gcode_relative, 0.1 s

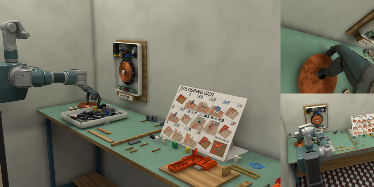R 635 85 21, 0 0 -100, 85 -53 0, 46, tips 15 16 124, 24 78 125, 7 77 125, -9 41 58, -21 41 53. Base. Camera -514 -1896 605, 61 76 -22, 78 -63 -1

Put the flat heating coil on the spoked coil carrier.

G91 G1 X-1.6 Y-2.1 Z17.4 A0.0 B0.0 C-0.2 S31.9
M100 (ring) -1.0 0.7 -0.4
M100 (little) -0.3 0.9 -1.8
